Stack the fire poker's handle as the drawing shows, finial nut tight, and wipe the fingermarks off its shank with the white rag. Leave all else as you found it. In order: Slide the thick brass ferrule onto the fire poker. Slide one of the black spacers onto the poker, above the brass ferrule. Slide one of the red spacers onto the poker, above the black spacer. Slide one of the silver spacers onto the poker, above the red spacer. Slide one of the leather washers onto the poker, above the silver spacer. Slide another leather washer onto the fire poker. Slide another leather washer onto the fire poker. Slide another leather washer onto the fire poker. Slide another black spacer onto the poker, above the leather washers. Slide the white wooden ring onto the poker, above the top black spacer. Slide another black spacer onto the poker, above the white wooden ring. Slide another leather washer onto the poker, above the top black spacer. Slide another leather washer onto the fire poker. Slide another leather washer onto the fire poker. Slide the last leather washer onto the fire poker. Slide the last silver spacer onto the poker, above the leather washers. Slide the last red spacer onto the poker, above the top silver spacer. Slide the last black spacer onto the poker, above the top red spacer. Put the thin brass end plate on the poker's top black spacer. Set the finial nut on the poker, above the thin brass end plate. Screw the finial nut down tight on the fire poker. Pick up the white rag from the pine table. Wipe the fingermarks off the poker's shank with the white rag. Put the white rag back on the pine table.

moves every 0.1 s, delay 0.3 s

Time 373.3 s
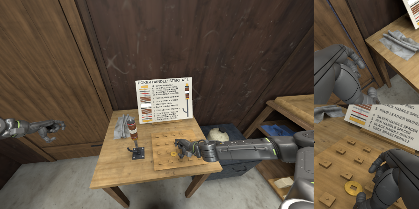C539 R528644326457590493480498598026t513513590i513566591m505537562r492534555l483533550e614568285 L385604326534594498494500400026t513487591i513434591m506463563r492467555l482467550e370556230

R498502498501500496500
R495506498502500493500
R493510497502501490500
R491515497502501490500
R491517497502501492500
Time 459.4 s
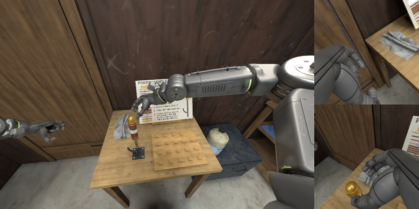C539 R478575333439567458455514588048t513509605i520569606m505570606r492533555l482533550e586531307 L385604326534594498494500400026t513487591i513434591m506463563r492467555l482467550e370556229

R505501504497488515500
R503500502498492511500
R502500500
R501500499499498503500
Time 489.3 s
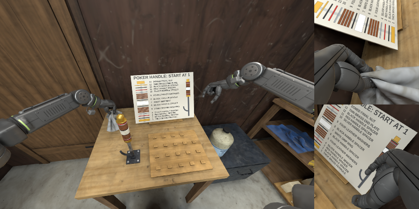C539 R566578363470594484456500590028t513511605i512568605m505536562r492534555l482533550e617548280 L433608365500599513427509432000t512468605i521459605m506458606r492464547l482465543e391559275

L497492470529496506500
L496492471529496506500
L494491472530495506500
L492491473530494506500
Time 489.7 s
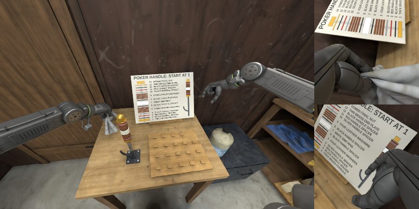C539 R566578363470594484456500590028t513511605i512568605m505536562r492534555l482533550e617548280 L430605358491590542430525433000t512468605i521459605m506458606r491464547l482465543e380557261

L491491474530494507500
L491492474530494507500
L492493474530494506500e501533464
L495494471528495503500
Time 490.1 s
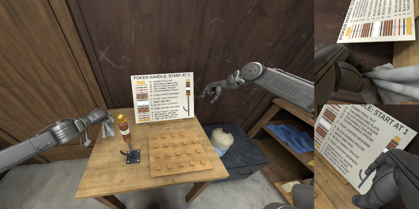C539 R566578363470594484456500590028t513511605i512568605m505536562r492534555l482533550e617548280 L428602350483572568431541440000t512468605i521459605m506458606r491464547l482465543e375569247

L500495468526497498500
L506496464522501492500
L512497460519505485500
L517498457516509481500
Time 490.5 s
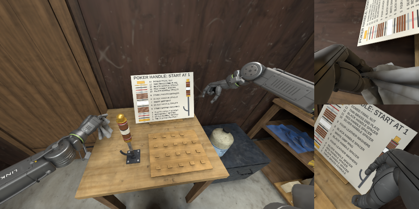C539 R566578363470594484456501590028t513511605i512568605m505536562r492534555l482533550e617548280 L426598342475546585432554451000t512468605i521459605m506458606r491464547l482465543e374579235

L520498455515512478500
L521499454514513476500
L522499454514514475500
L523499454513514475500e503505489
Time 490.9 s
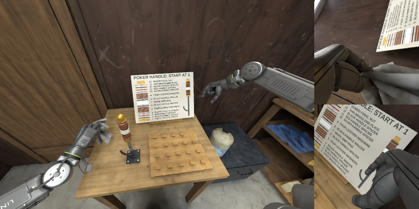C539 R566578363470594484456500590028t513511605i512568605m505536562r492534555l482533550e617548280 L430596330483529594438571467000t512468605i521459605m506458606r491464547l482465543e375583225

L523500454513514475500
L523500454513514475500
L523501455513513475500
L526503461512510477500
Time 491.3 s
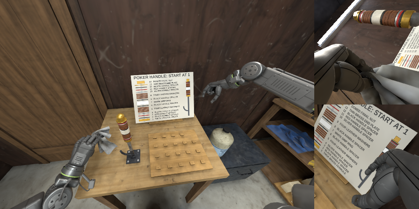C539 R566578363470594484456500590028t513511605i512568605m505536562r492534555l482533550e617548280 L437595316503517599456589486000t512468605i521459605m506458606r491464547l482465543e375584218

L530507470509504480500
L537513484504495484500
L543519497499486488500
L546521507495480491500
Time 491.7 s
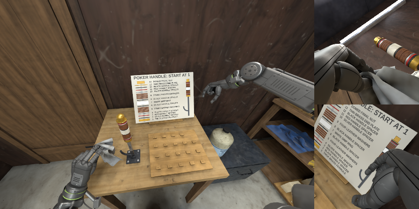C539 R566578363470594484456501590028t513511605i512568605m505536562r492534555l482533550e617548280 L446595301520501598480598503000t511468605i521459605m506458606r491464547l482465543e378589216

L546522512493479493500
L539519513493481495500
L530514510494485497500
L518509506495490499500
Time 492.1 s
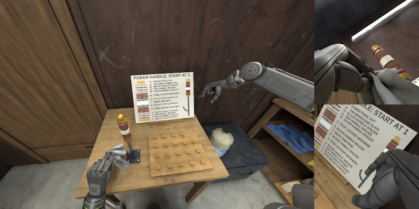C539 R566578363470594485456501590028t513511605i512568605m505536562r492534555l482533550e617548281 L458600299510496599496600505000t511468605i521459605m506457606r491464547l482465543e391608216

L509505502
L503502500
hold
hold
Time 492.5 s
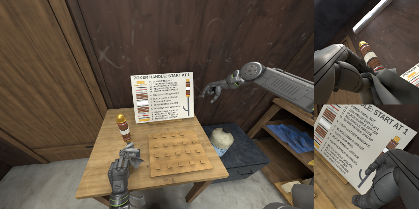C539 R566578363470594485456500590028t513511605i512568605m505536562r492534555l482533550e617548280 L468605302491502600500600498000t511468605i521459605m506457606r491464547l482465543e408622217

hold
hold
hold
L499500500
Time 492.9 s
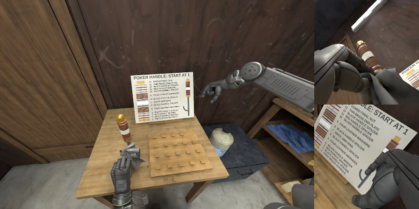C539 R566578363470594485456500590028t513511605i512568605m505536562r492534555l482533550e617548281 L469606303489504599500600496000t511468605i521459605m506457606r491464547l482465543e410623217

hold
hold
L499500499
hold
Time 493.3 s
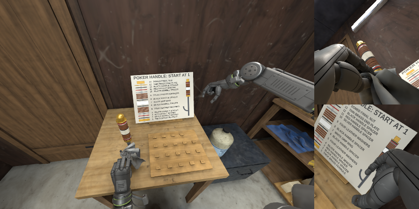C539 R566578363470594485456500590028t513511605i512568605m505536562r492534555l482533550e617548281 L469606303489504599500600496000t511468605i521459605m506457606r491464547l482465543e410623217

hold
hold
hold
hold
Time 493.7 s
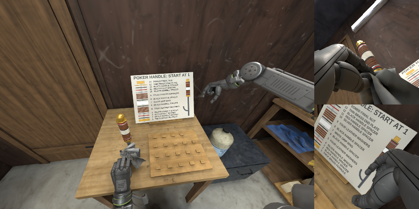C539 R566578363470594485456500590028t513511605i512568605m505536562r492534555l482533550e617548280 L469606303489504599500600496000t511468605i521459605m506457606r491464547l482465543e410623217

L498499506
L497498513
L497498518
L497499519
L498499517
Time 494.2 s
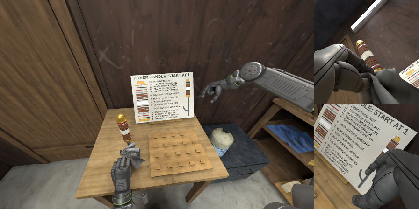C539 R566578363470594485456500590028t513511605i512568605m505536562r492534555l482533550e617548281 L469606304489504599500600496000t511468605i521459605m506457606r491464547l482465543e410623217

L498500514500500499500
L498504510
L498509506
L498514503
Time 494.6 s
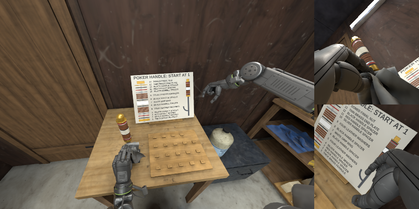C539 R566578363470594484456500590028t513511605i512568605m505536562r492534555l482533550e617548280 L468606310489504599500600496000t511468605i521459605m506457606r491464547l482465543e411623221

L499516502
L499513502
L499507502
L499498502
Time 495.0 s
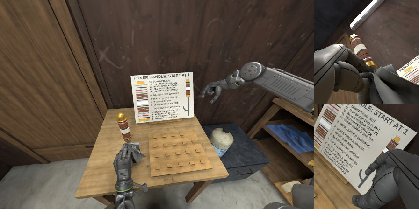C538 R566578363470594485456500590028t513511605i512568605m505536562r492534555l482533550e617548281 L468609312490504599500600496000t511467605i521459605m506457606r491464547l482465543e412624223

L499491502
L499487502
L499487502
L498495502
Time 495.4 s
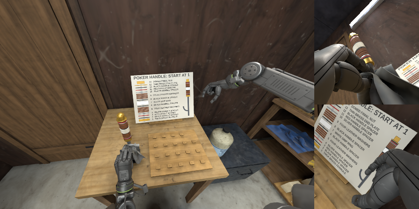C538 R566578363470594485456500590028t513511605i512568605m505536562r492534555l482533550e617548281 L468610312489504599500600496000t511467605i521459605m506457606r491464547l482465543e412624223

L498504502
L498511502
L499514502
L499510502
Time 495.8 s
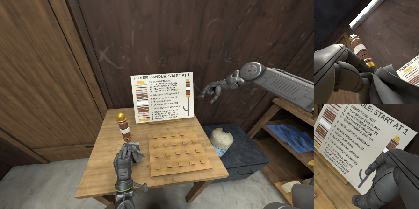C538 R566578363470594485456500590028t513511605i512568605m505536562r492534555l482533550e617548281 L468608312489504599500600496000t511467605i521459605m506457606r491464547l482465543e412624223

L499502502
L499493502
L499488502
L499487502
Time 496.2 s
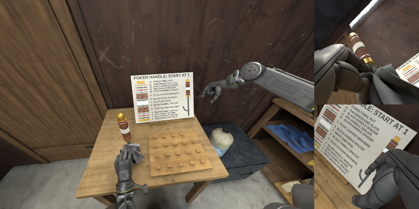C538 R566578363470594485456500590028t513511605i512568605m505536562r492534555l482533550e617548281 L468611312489504599500600496000t511467605i521459605m506457606r491464547l482465543e412624223

hold
L498499502
L498507502
L498513502
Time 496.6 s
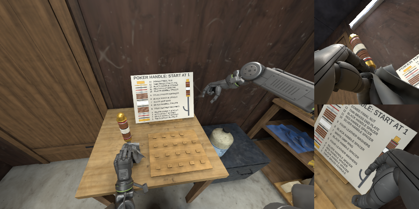C538 R566578363470594485456500590028t513511605i512568605m505536562r492534555l482533550e617548281 L468608312489504599500600496000t511467605i521459605m506457606r491464547l482465543e412624223

L498514502
L499507502
L499497502
L499489502
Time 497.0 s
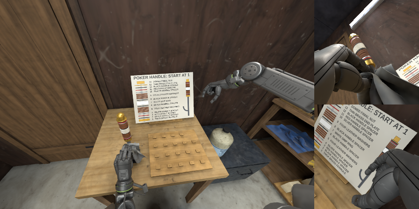C538 R566578363470594485456500590028t513511605i512568605m505536562r492534555l482533550e617548281 L468610312489504599500600496000t511467605i521459605m506457606r491464547l482465543e412624223

L499486502
L499489502
L498495502
L498504502
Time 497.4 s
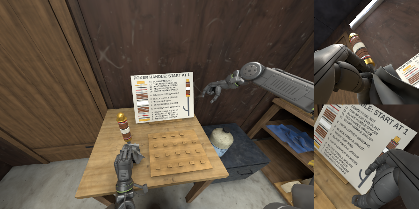C538 R566578363470594485456500590028t513511605i512568605m505536562r492534555l482533550e617548281 L468609312489504599500600496000t511467605i521459605m506457606r491464547l482465543e412624223

L498510502
L499513502
L499511502
L499503502
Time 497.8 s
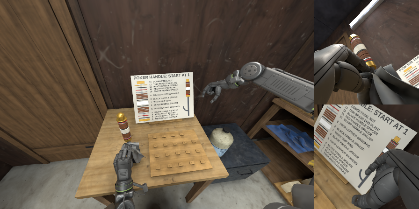C538 R566578363470594485456500590028t513511605i512568605m505536562r492534555l482533550e617548281 L468608312489504599500600496000t511467605i521459605m506457606r491464547l482465543e412624223

L499494502
L499487502
L499484500
L499486494
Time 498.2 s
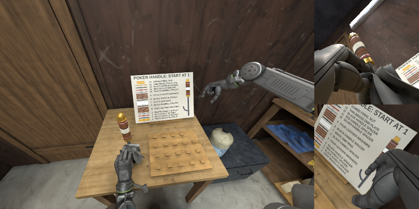C538 R566578363470594485456500590028t513511605i512568605m505536562r492534555l482533550e617548281 L468611312489504599500600496000t511467605i521459605m506457606r491464547l482465543e412624223

L500490486
L502495473
L503498462
L504500458e497495472
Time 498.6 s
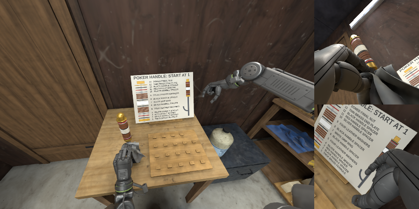C539 R566578363470594484456500590028t513511605i512568605m505536562r492534555l482533550e617548281 L468607311489504599500600496000t511467605i521459605m506457606r491464547l482465543e412624222

L504500462e501496471
L502500474e502498477
Le502499487
hold
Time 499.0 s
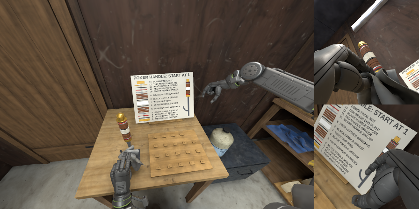C539 R566578363470594485456500590028t513511605i512568605m505536562r492534555l482533550e617548281 L469606300489504599500600496000t511467605i521459605m506457606r491464547l482465543e410623216

hold
hold
hold
hold
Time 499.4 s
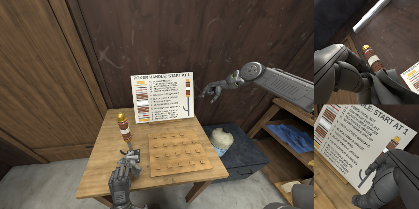C539 R566578363470594484456500590028t513511605i512568605m505536562r492534555l482533550e617548281 L470606296489504599500600496000t511467605i521459605m506457606r491464547l482465543e411622210

hold
hold
hold
hold
hold
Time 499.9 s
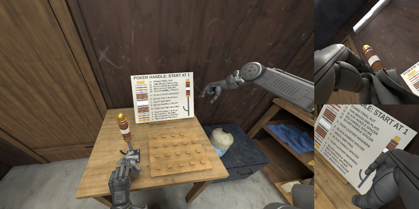C539 R566578363470594485456500590028t513511605i512568605m505536562r492534555l482533550e617548281 L470606296489504599500600496000t511467605i521459605m506457606r491464547l482465543e411622210

hold
hold
hold
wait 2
L496496498502500501500
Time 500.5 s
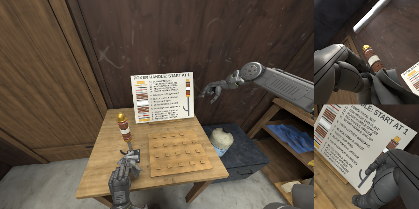C539 R566578363470594485456500590028t513511605i512568605m505536562r492534555l482533550e617548281 L470606296489504599500600496000t511467605i521459605m506457606r491464547l482465543e411622210

L490492498504500502500
L480484497507499504500
L471476496510499505500
L462468495513498507500e470479494
L455462495515498508500e466474493
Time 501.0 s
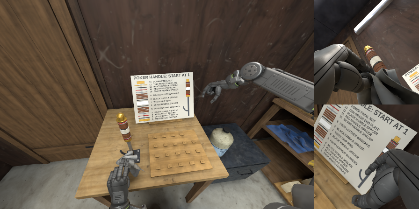C539 R566578363470594485456500590028t513511605i512568605m505536562r492534555l482533550e617548281 L468605295489501599499600498000t511467605i521459605m506457606r491464547l482465543e409621210

L453461496515498509500e466471492
L454464499513497510500e469470492
L458473507507495510500e475473494
L463484515499492511500
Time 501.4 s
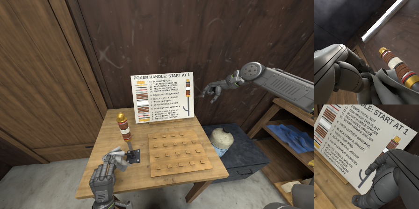C539 R566578363470594484456500590028t513511605i512568605m505536562r492534555l482533550e617548281 L456594294488487598491599512000t511468605i521459605m506457606r491464547l482465543e400615209

L469496524490489512500
L474505531483487512500
L477511536479485512500
L479515539476485512500
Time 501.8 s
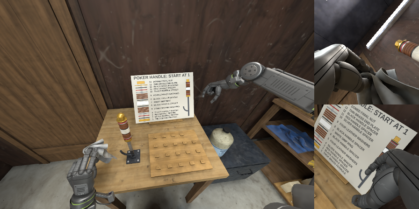C539 R566579363470594485456500590028t513511605i512568605m505536562r492534555l482533550e617548281 L443586297485480597479596517000t511468605i521459605m506457606r491464547l482465543e391606207

L479516540475484512500
L480517540475485512500
L480517539475485512500
L481517540475485512500e505512526
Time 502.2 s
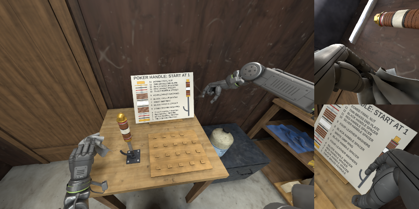C539 R566579363470594485456500590028t513511605i512568605m505536562r492534555l482533550e617548281 L435590309471498596465593491000t511468605i521459605m506457606r491464547l482465543e389604208

L481516540474486512500
L483516540474488512500
L486514539474492509500
L491512537475497505500
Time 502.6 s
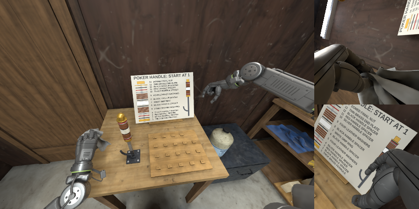C539 R566579363470594485456500590028t513511605i512568605m505536562r492534555l482533550e617548281 L428596322454518587457582461000t511468605i521459605m506458606r491464547l482465543e391608213

L497508534476504499500
L503505532477510493500
L507503530477514489500
L510501529478517487500
